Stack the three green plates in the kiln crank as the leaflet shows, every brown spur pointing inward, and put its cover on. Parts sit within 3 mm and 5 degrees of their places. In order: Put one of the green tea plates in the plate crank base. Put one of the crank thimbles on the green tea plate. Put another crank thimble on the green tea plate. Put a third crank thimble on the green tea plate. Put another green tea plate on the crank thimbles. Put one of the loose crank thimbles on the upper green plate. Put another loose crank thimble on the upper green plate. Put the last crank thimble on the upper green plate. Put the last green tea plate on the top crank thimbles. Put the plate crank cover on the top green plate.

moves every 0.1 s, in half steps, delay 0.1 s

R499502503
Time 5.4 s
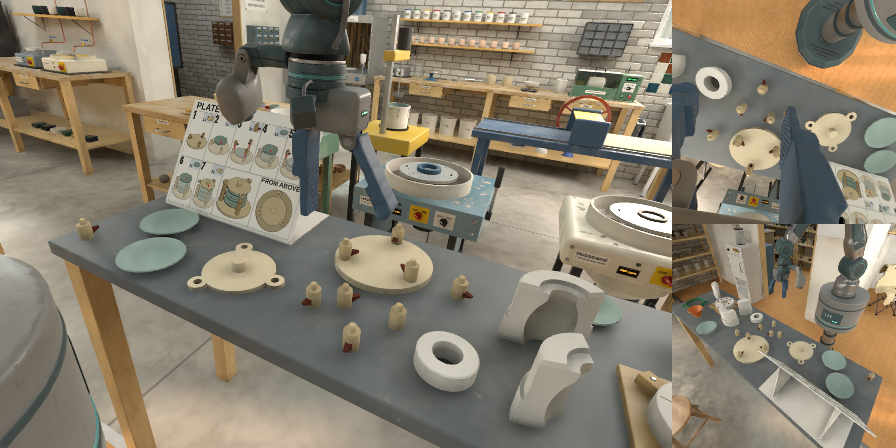C527 R494551362501600500409501542090e431425328

E508510
E526535
E548566
E564587
E563587
E547564
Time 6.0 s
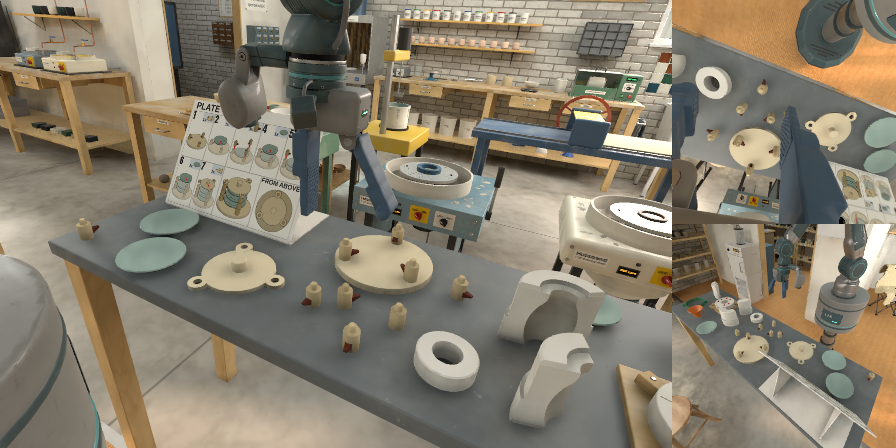C527 R494551362501600500409501542090e431425328

hold
hold
hold
hold
hold
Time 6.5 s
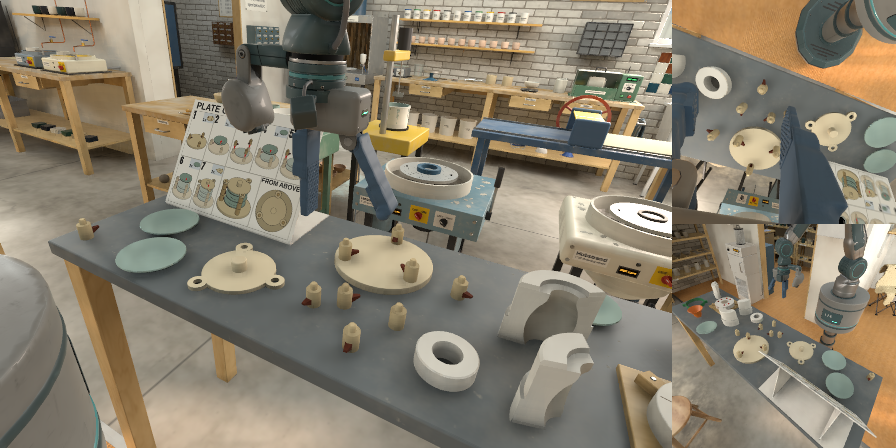C527 R494551362501600500409500542090e431425328

hold
R503500516502508495500
R511500533503518488500
R514498547507526483500
R516498552510530481460
R518496554512530481460
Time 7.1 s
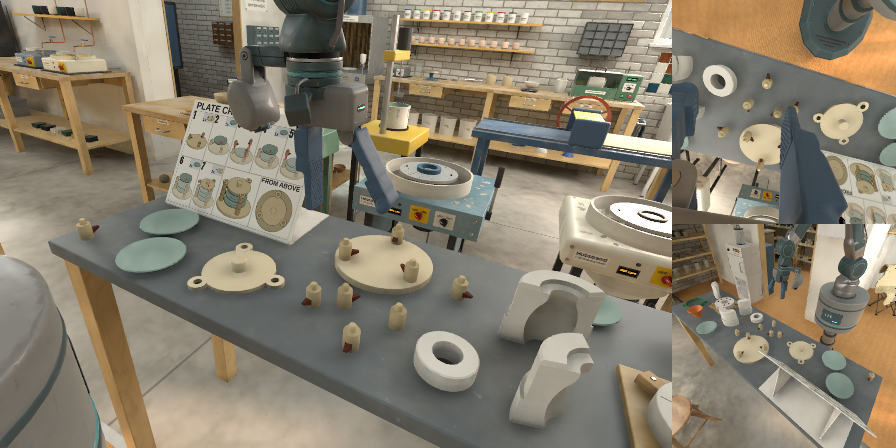C527 R496551367508600502414505551090e430425330

R517496554515530483460
R518496554518530484469
R517496554520532486500
R517496553520532487500
R517496552521530489500
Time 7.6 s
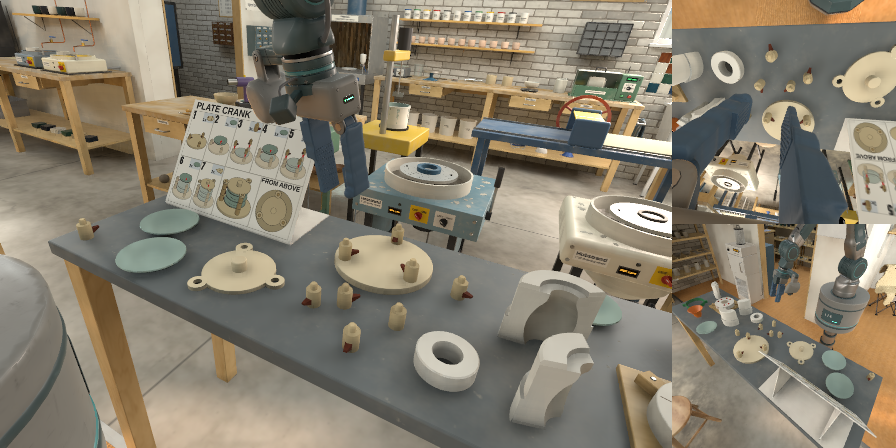C527 R501549380524596511433508574040e428425332

R513498544520524491500
R509498534515518494500
R504500519508510496500
R500500512504504498500
hold
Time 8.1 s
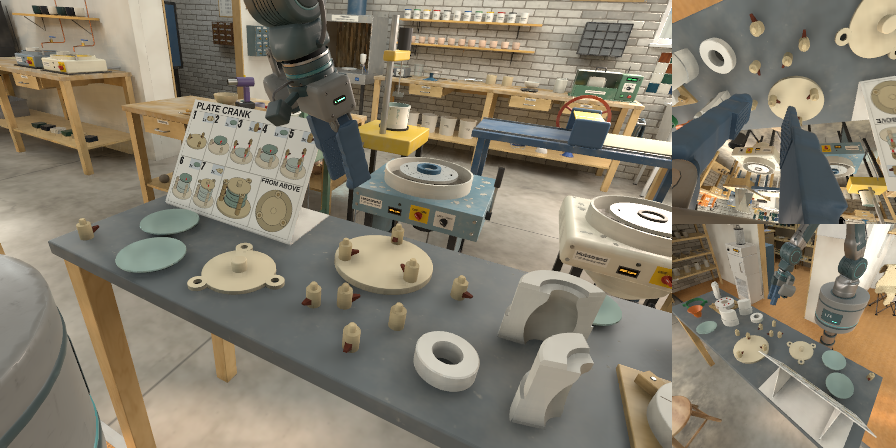C527 R504548390533592519449500586040e428425335

R498502503
hold
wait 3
R497504505
hold
hold
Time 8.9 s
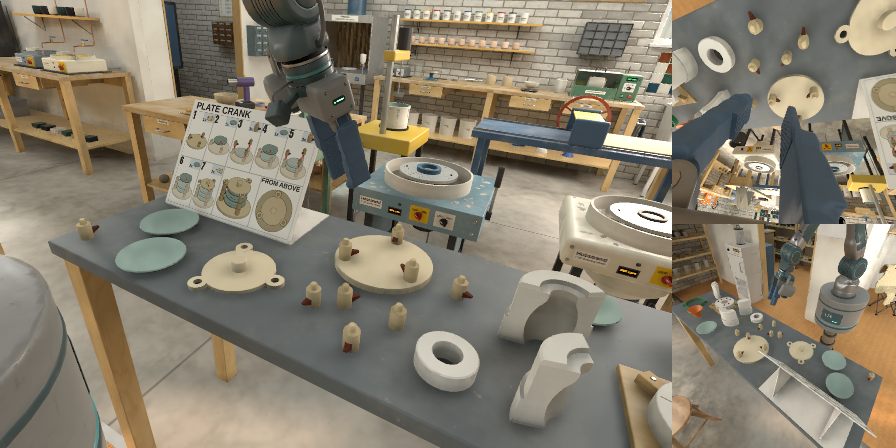C527 R504548390533592520449500586040e428425335

hold
R499504502
R499510502
R497520501e501516498
R496530502e498530496
R496542502e498542496
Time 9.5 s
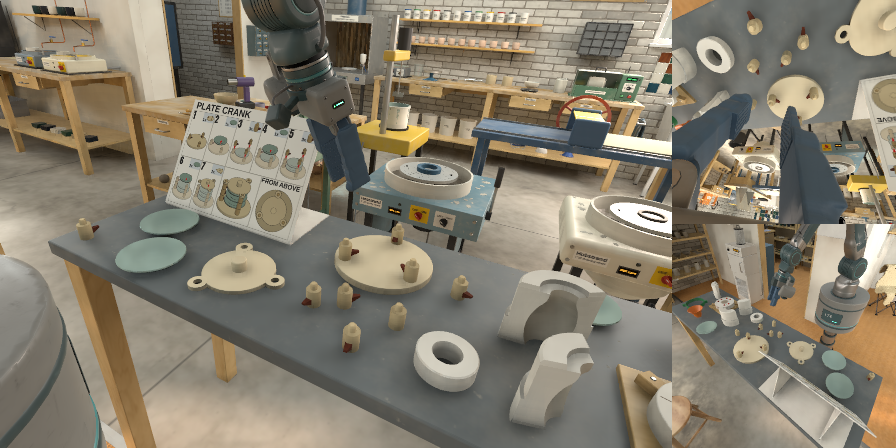C527 R504550390533592520449500586040e428426335

R498550503e503546499
R499560502e508550502
R501556503e506548501
R498548503e503544499
R498544503e501542498
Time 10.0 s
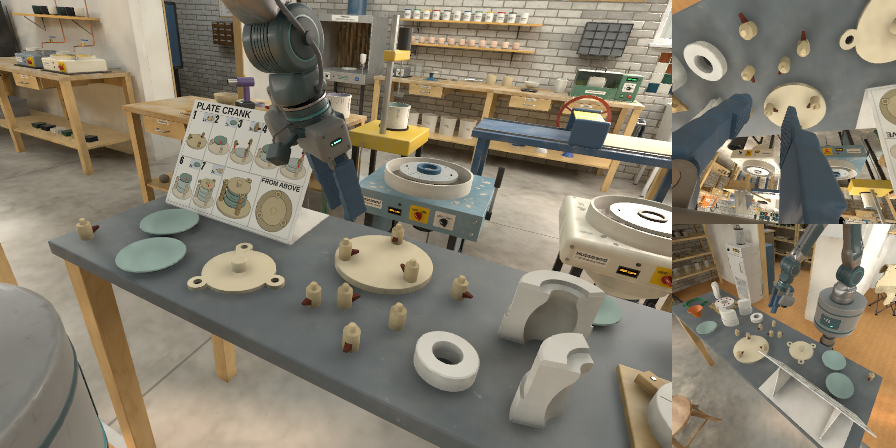C527 R504562390533592520449500586040e429438336

R496544502e499542497
R499546502e499544497
R499546502e499544497
R499548502e501544498
R496548502e501544498
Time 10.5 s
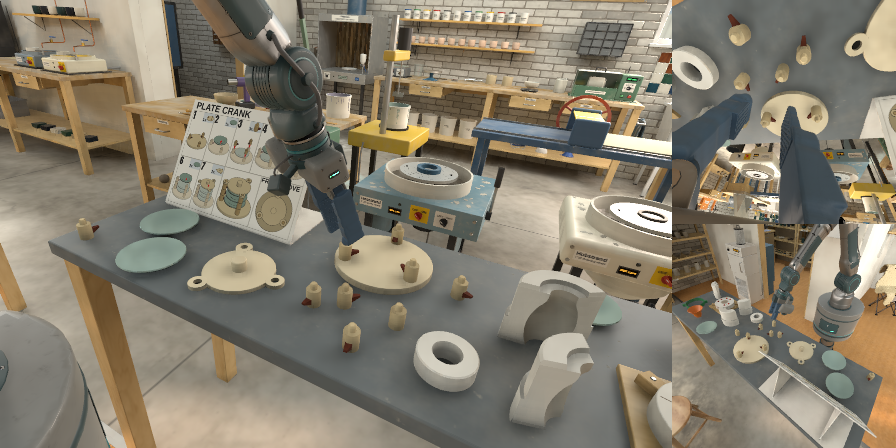C527 R504573390533592520449500586040e429449335

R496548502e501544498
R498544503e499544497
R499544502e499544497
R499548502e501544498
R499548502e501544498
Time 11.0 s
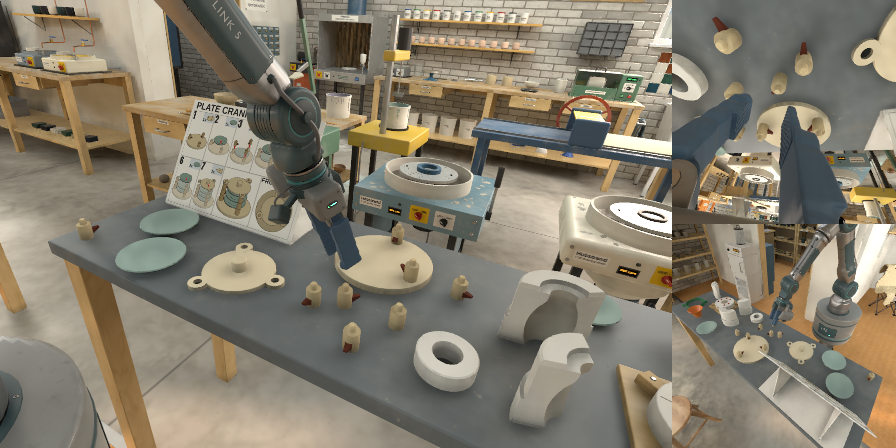C527 R504585390533592520449500586040e429461335

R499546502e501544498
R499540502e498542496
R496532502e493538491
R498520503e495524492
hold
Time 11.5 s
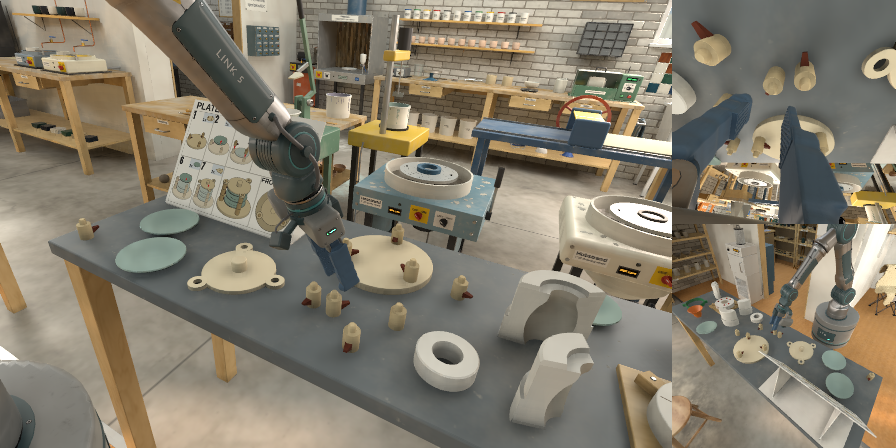C527 R504595390533592520449500586040e428472335

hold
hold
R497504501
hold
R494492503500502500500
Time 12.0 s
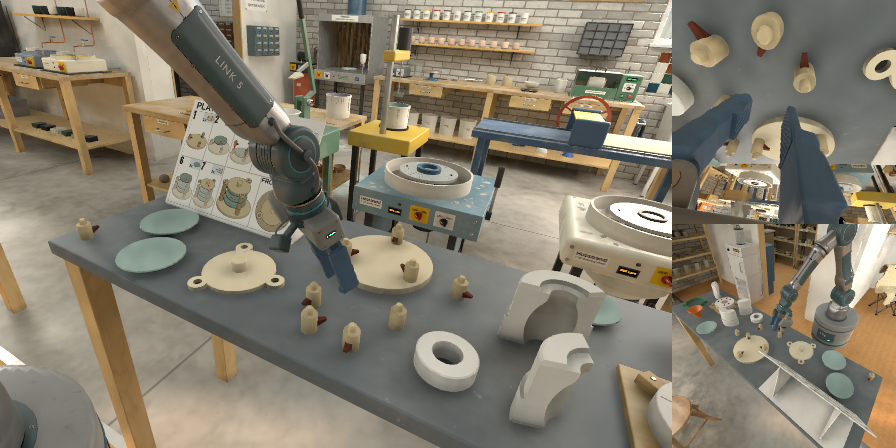C527 R504596390533592520449500586040e428473335

R483472506501504503500
R458466513504512505500
R425484519507520511500
R398508525509526516500
R391518527509528518500
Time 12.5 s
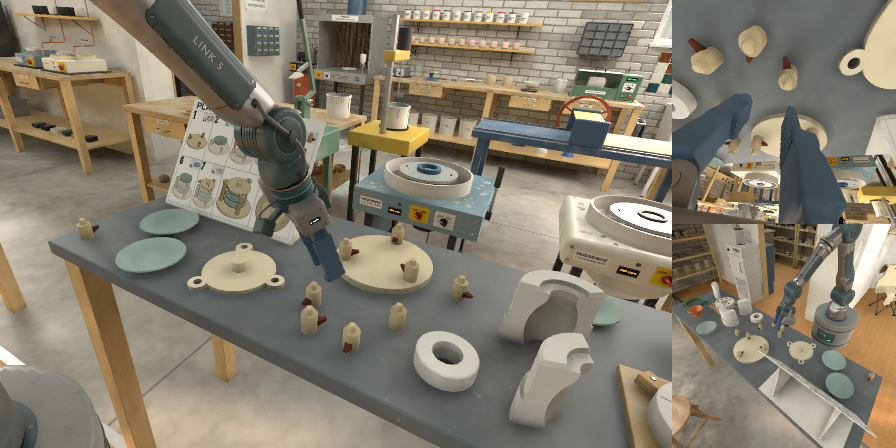C527 R496590392531593520456496590040e422470332

R388520527509528516500
R388518527510528516500
R387520528508526517500
R388518528507526516500
R389520528506524517500
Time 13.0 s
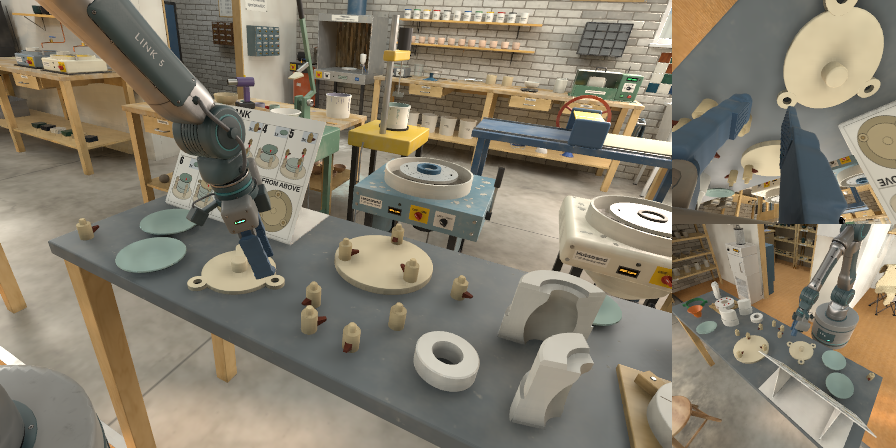C527 R468594398524595521481483597040e412468331

R387520527506524517500
R388518528505522516500
R388518527504522516500
R387518528503522516500
R388520529503522514500
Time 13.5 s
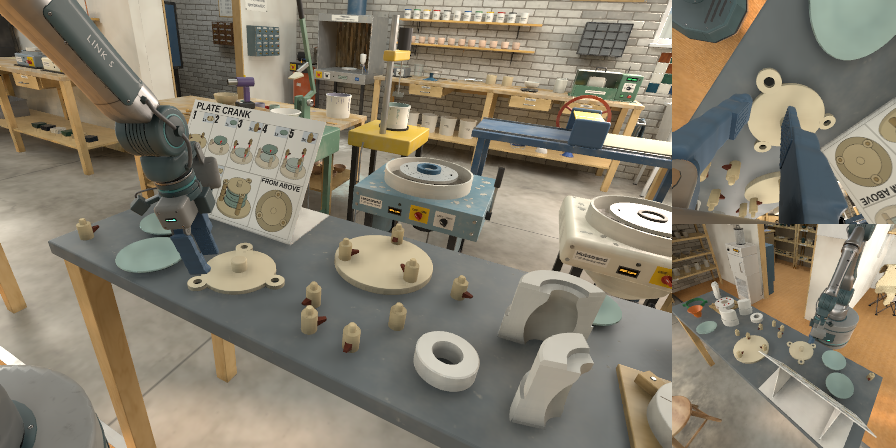C527 R440598405516596521504478597040e406467332

R389520529504520514500
R389520528502520514500
R397518524503520514500
R413516523501516512500
R438512517500512508500
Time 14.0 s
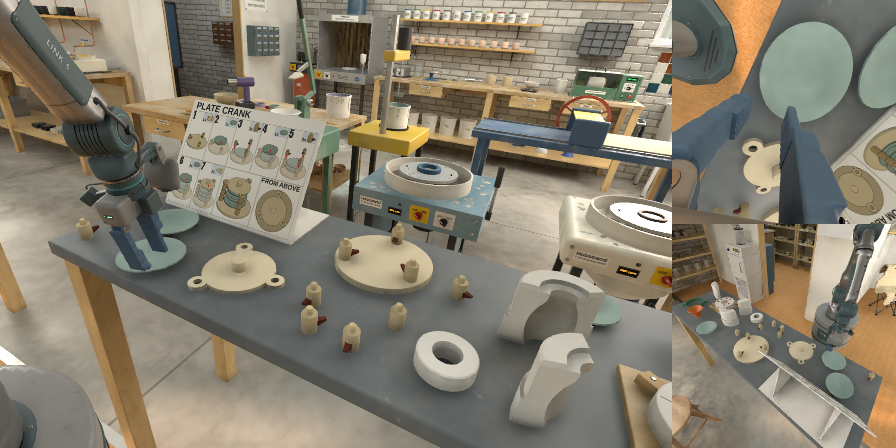C527 R413601411510597521525477594040e399468337

R467508510
R487506504501502504500
hold
hold
hold
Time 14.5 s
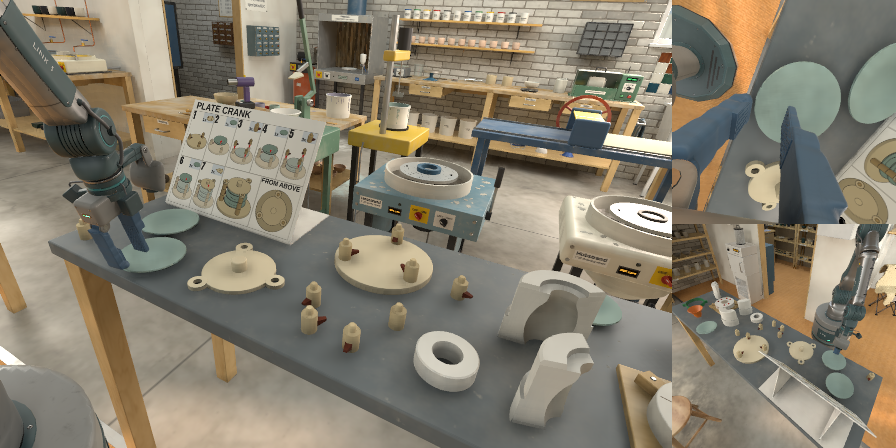C527 R405603413507597521531477592040e397469339

hold
R497528503
R492548503
R494552502
R496538501
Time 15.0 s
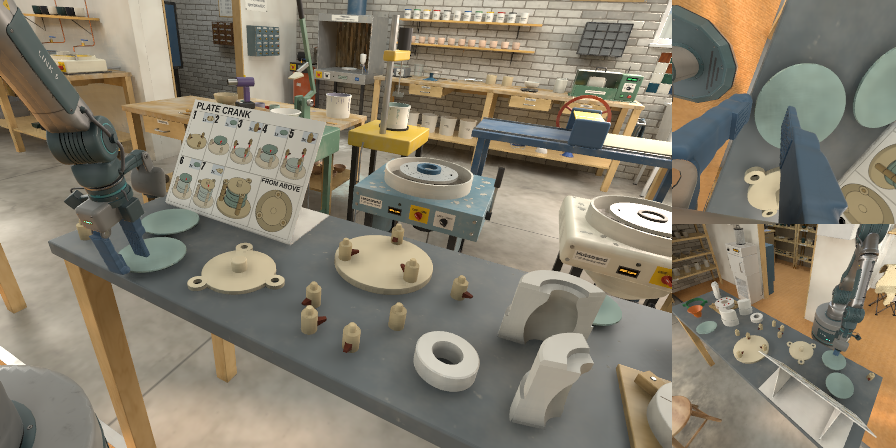C527 R404607413507597521531478592040e397470343

R498522501500498500500
R499514503500498500460
hold
hold
hold
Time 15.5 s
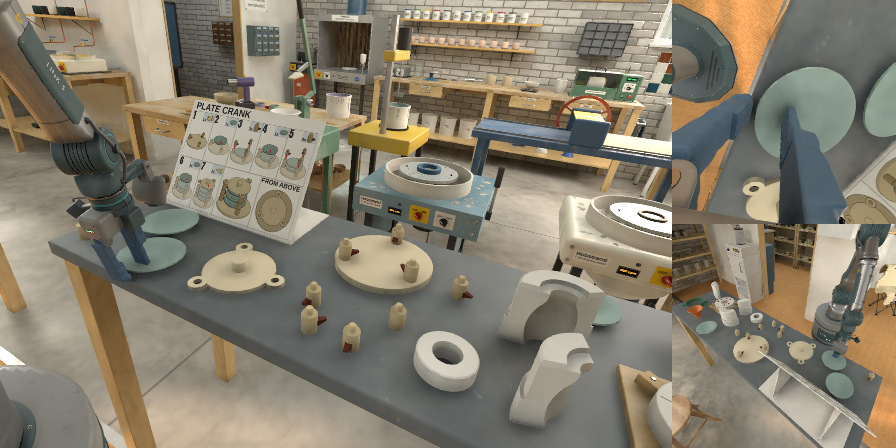C527 R404610413507598520530479593040e398471347

hold
hold
R498512501494500500500
R497494499496500499500
R497470499497500499500
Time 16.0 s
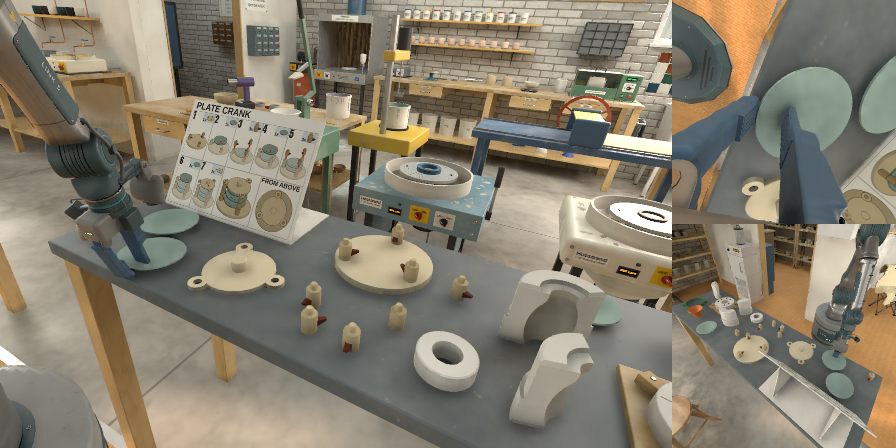C527 R404610413507597525530474592031e397471345

R499454503504500499500
R502452508507500496500
R506452519509500495500
R507452529511500494500
R511458539511500496500
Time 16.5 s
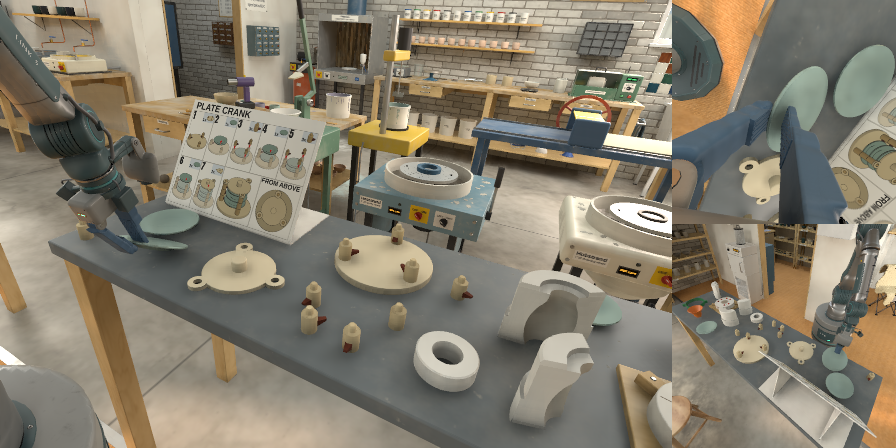C527 R404597415510594532529466589013e397467333

R515464546511500496500
R515470546510500497500
R513480540507500496500
R506492525
hold
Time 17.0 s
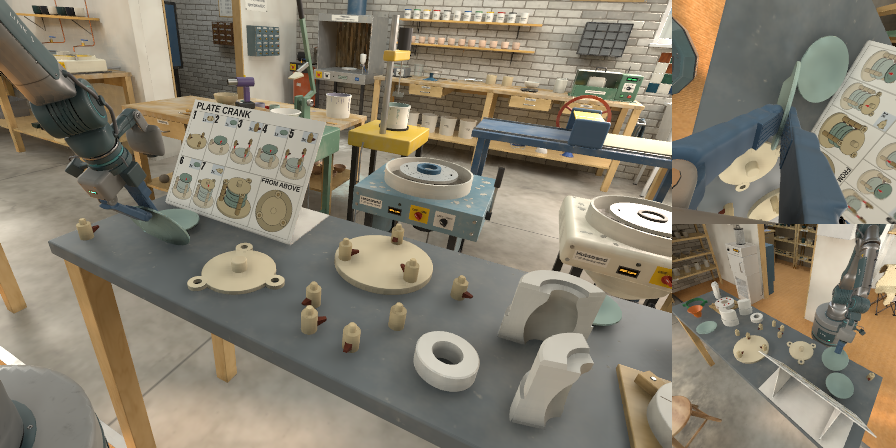C527 R408587425514589543528455585004e397466330

hold
R499500503
hold
hold
R499474503
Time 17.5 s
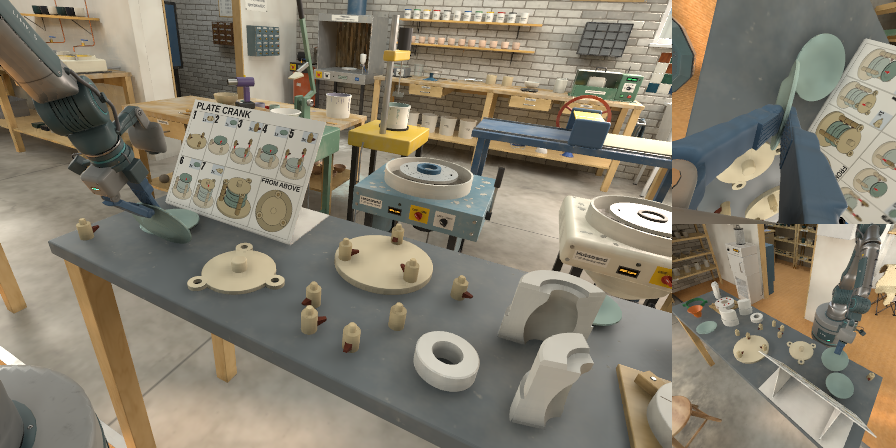C527 R408587426514589543527455585004e397466330

R503446503502502499500
R527434500508502499500
R556450498512504498500
R587476496517508494500
R604500494518510492500
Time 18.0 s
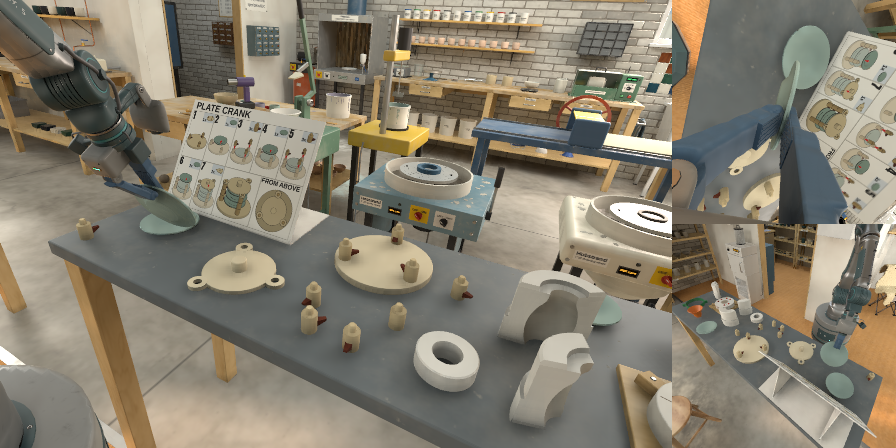C527 R414575426515587547528451582004e397465320

R612514492521510493500
R614516491521510492500
R615514492520510490500
R615512492520510490500
R615512490518510490500
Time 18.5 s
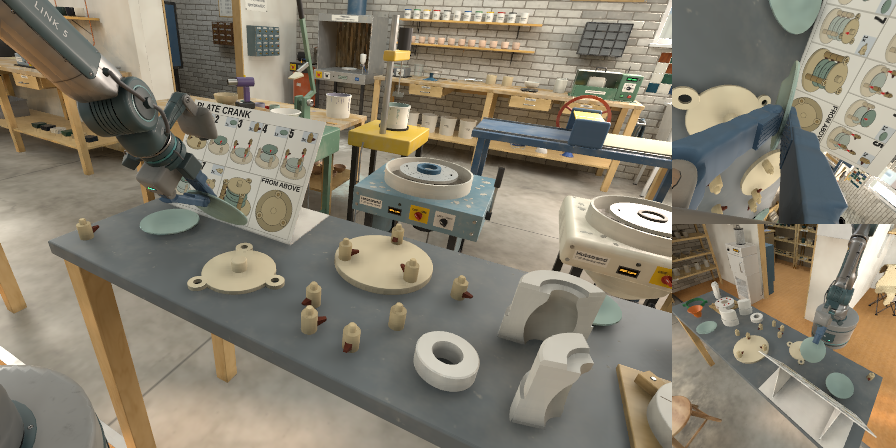C527 R441577424524577560531436570004e401465320

R616512490518510492500
R615512491518510492500
R616512491520508490500
R614512492519508488500
R613514492519506488500
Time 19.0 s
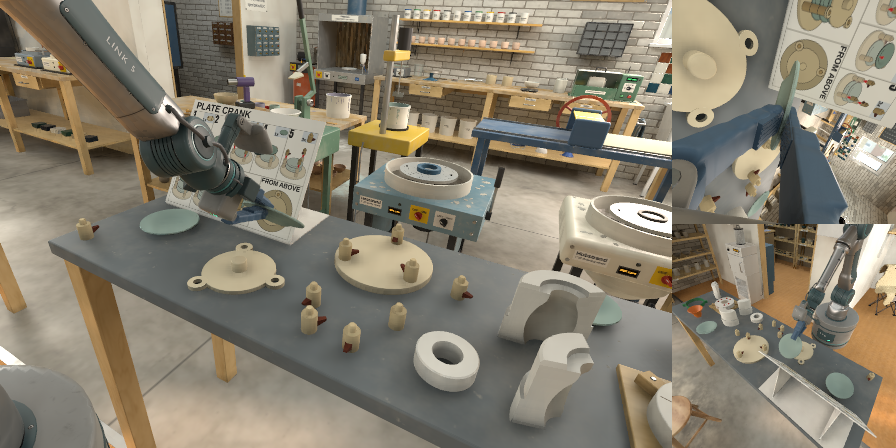C527 R471579421533564569531423556004e411467328

R611514492521506489500
R612514492521504489500
R612512492523504488500
R612512491522502486500
R612512491524500485500
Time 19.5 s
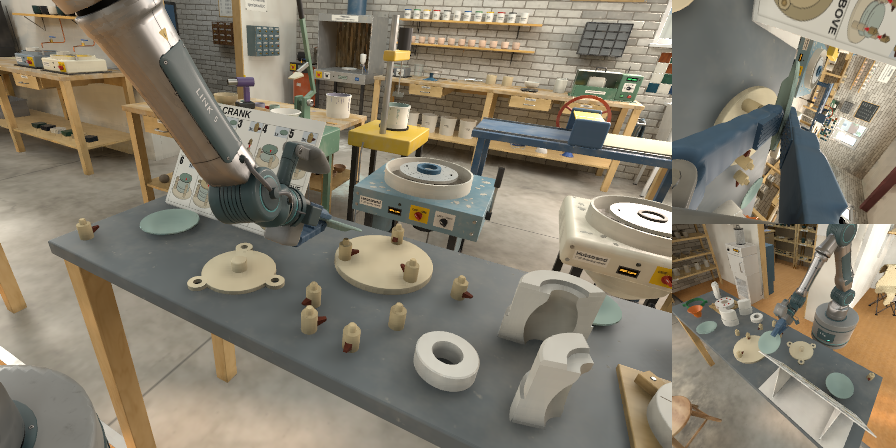C527 R500582418541547578525412540004e431474336

R607512491524500485500
R591510491522500486500
R570508494517500486500
R538504498
R513502500504500495500
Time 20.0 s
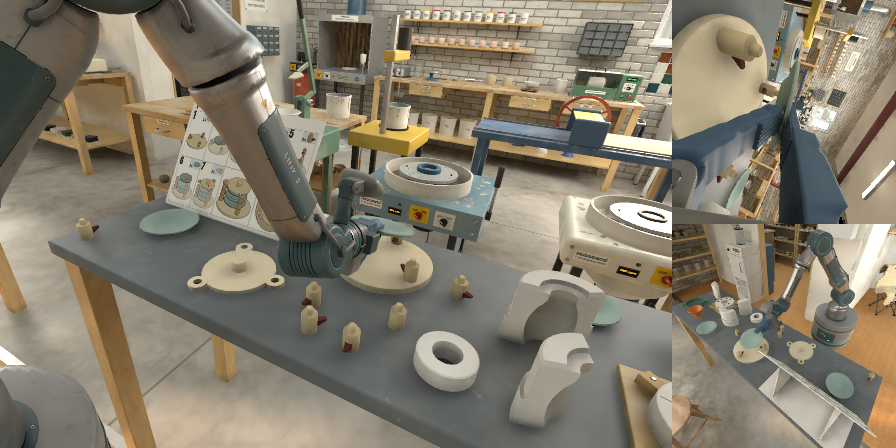C527 R525584415545526585513403523004e453486339

hold
R498502501
hold
hold
hold
R497524504498500501500
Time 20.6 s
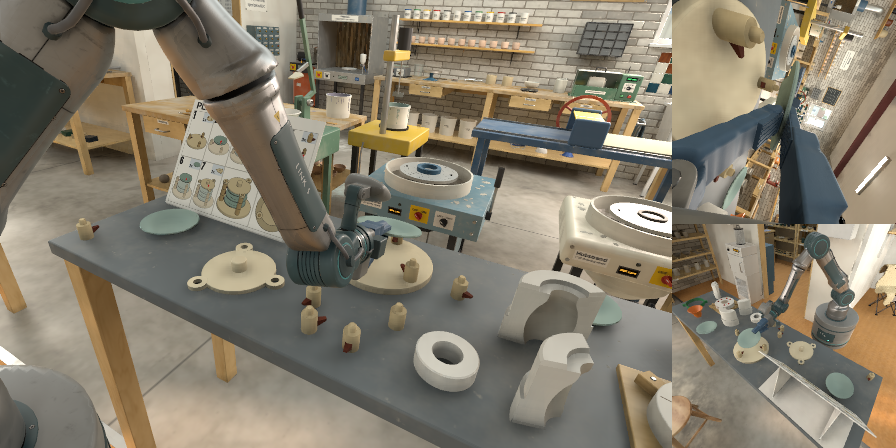C527 R527584415546524586511403521004e455488339

R494546506496498502500
R494556506
R496544502
R498528501
hold
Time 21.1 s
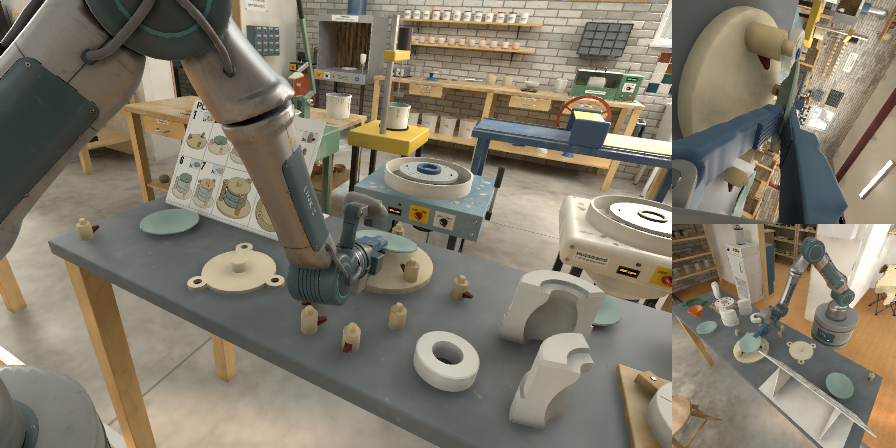C527 R527594416545526586512403522004e460493342

R498504501
hold
hold
R496504500
R496506500500500500516
hold
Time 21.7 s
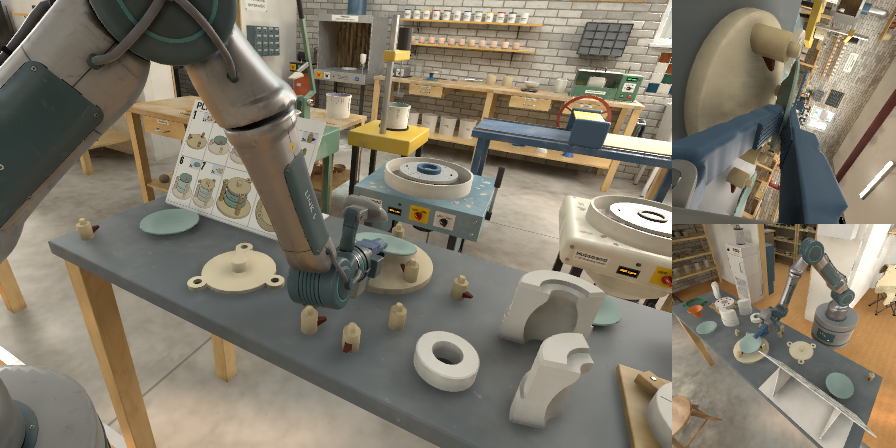C527 R526595416545526586512403523004e460494342

hold
hold
R498500501500500500509
hold
hold
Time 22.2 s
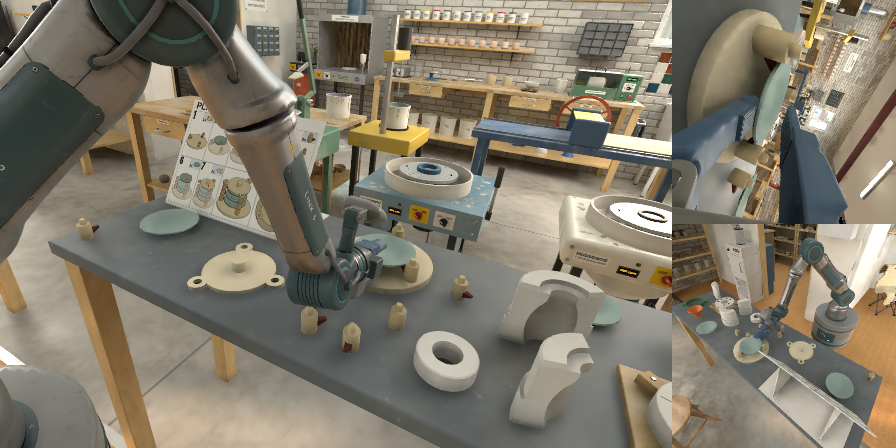C527 R526595416545526586512403523031e461494342

hold
R498502501500500500507
hold
R500504500
hold
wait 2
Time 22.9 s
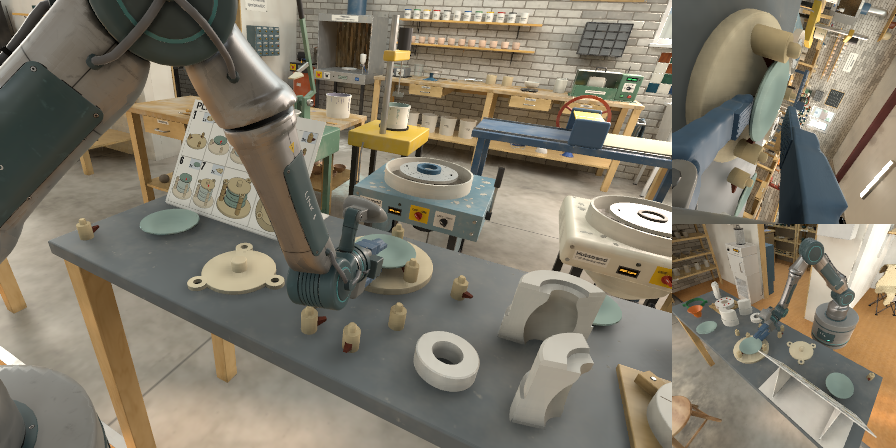C527 R526595416545526586512403522038e461494342

R490502485
R481498469
R476480458495500503500
R479460464488500504500
R489438474478500505500
R501432484469502505500
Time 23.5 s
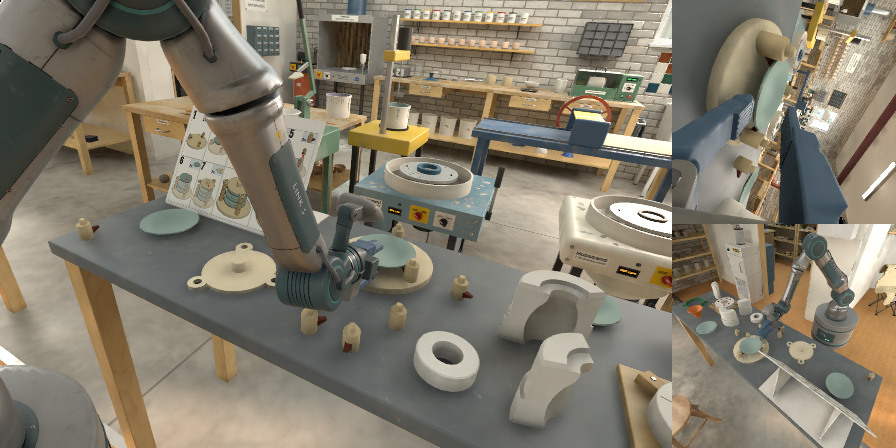C527 R523591409544529585514404526038e456488337

R516454492465506498500
R528488497463506490500
R537512500461506487500
R539516501462506485500
R537518500463504486500
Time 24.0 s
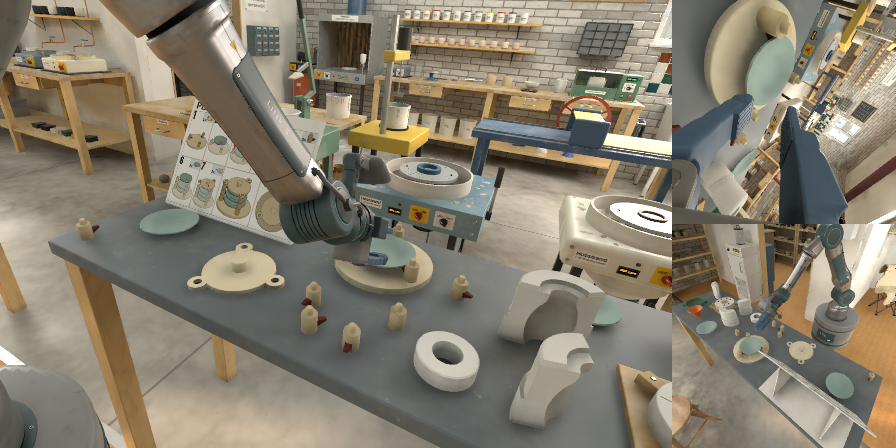C527 R528582406549551571512416552038e441478332

R537518500461504487500
R538518500460504490500
R537518501460504492500
R538518501460504496500
R540520500461504497500
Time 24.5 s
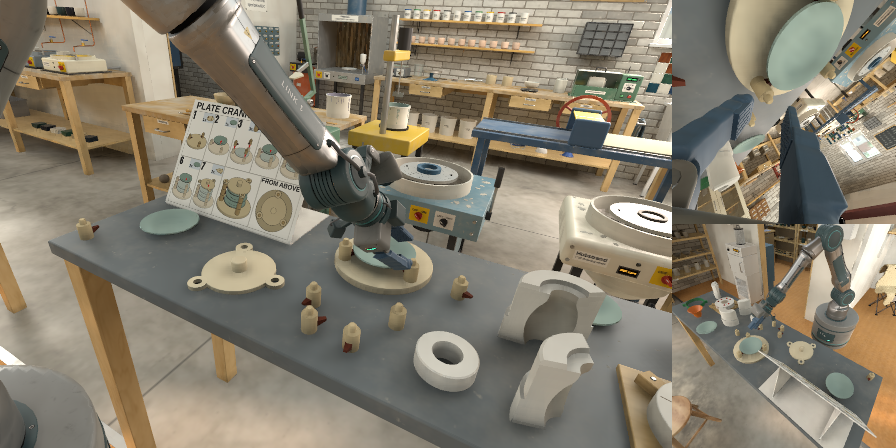C527 R538586405557566549506437578038e442479338

R541520499460502499500
R540522498460502502500
R540520499460502507500
R542520500461502509500
R544520499462500511500
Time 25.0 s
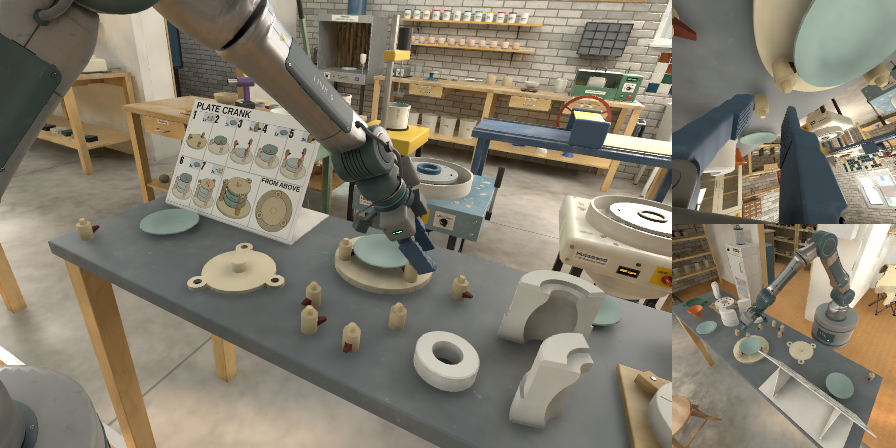C527 R549590405557580521509469595038e448486346

R543520499464500513500
R538516498470500514500
R528512499478500512500
R516508500487500508500
hold
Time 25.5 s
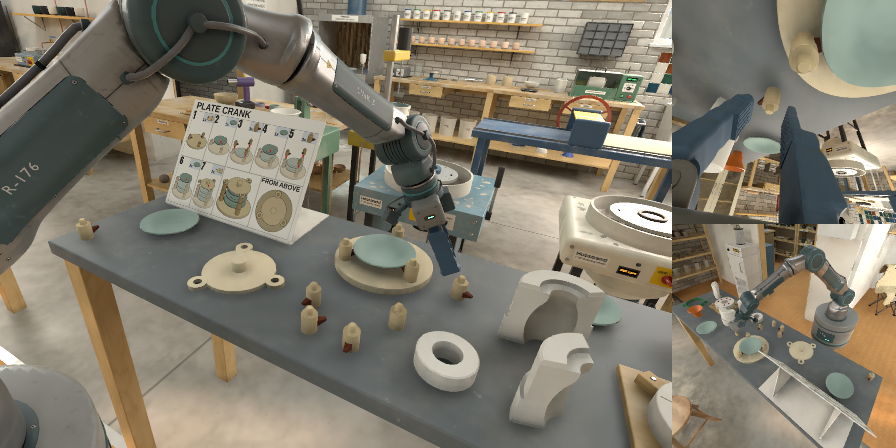C527 R560594404547588497511498599038e459500355

R500500500
hold
hold
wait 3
R498500496
hold
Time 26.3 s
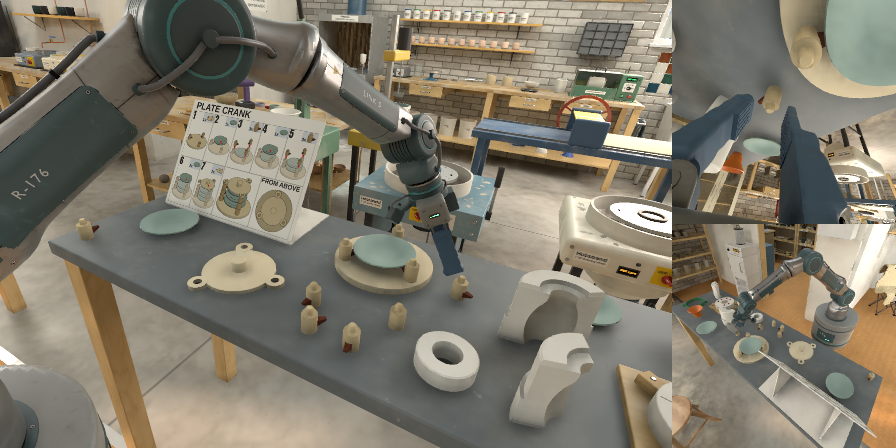C527 R561595404545589495511500599038e460502356

hold
hold
R510516495
R521534492
R527548491
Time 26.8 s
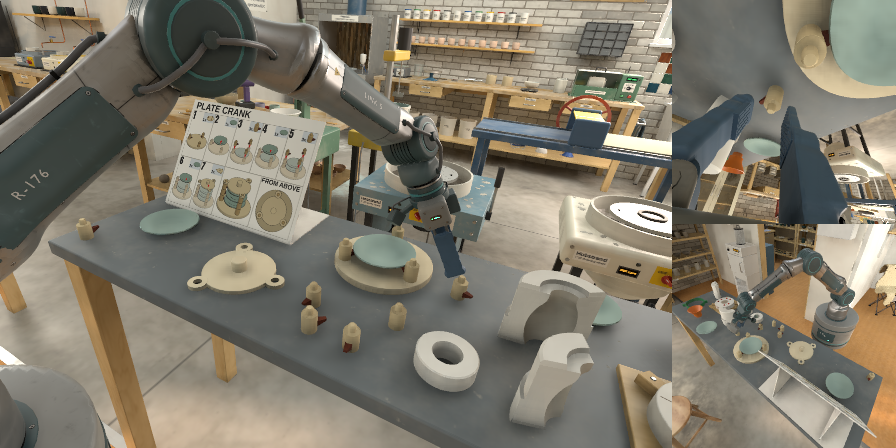C527 R562596403545589495511500599038e461502356

R523548494500500498500
R518540496
R512528499
R504514500
hold
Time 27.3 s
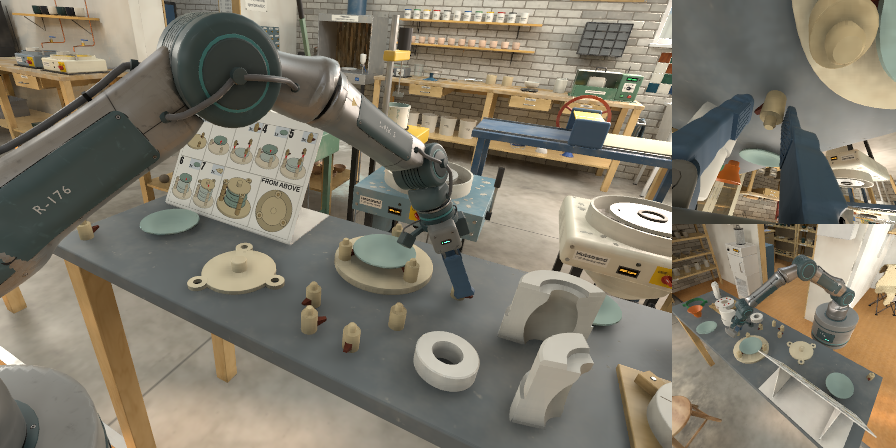C527 R568606402546589495511500599038e466510357

hold
R498502500500500500462
R498502500
hold
hold
hold
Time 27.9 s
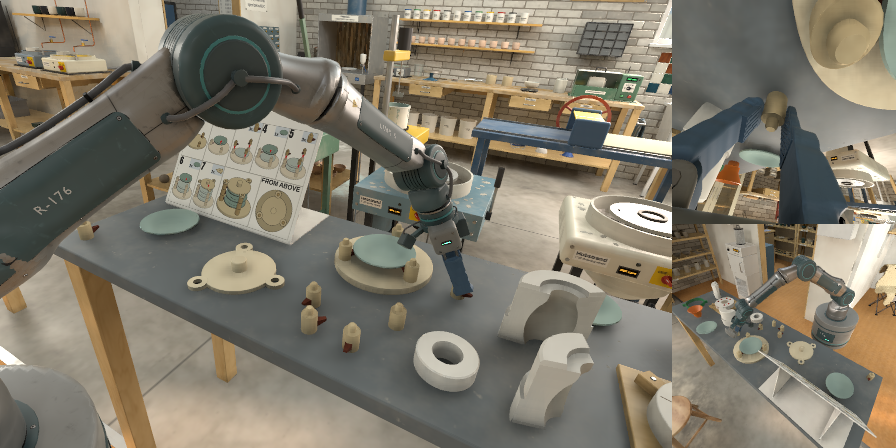C527 R568606402546589495511500599026e467510357

hold
R498470500
R494442503500498500500
R482428516502488502500
R467442531502476504500
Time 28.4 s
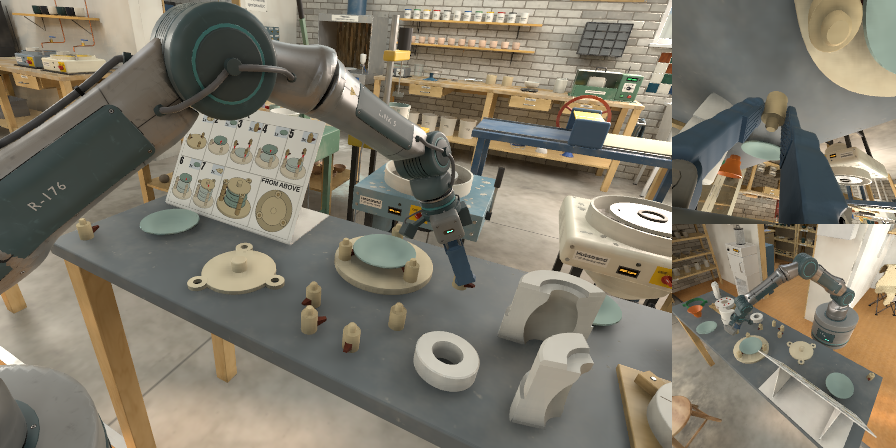C527 R568599403546589496509500600026e465508356

R455460543502468506500
R449480547502464506500
R446488548504464504500
R443488549504462502500
R434488546504462501500
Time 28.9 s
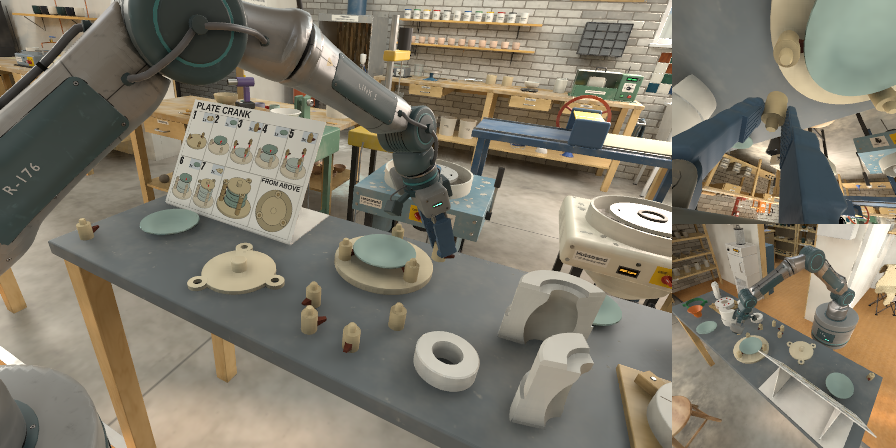C527 R556591414542590511480498598026e458499355

R427488541504462501500
R419488534504462501500
R412488529502462501500
R404488523502462501500
R398488518502462501500
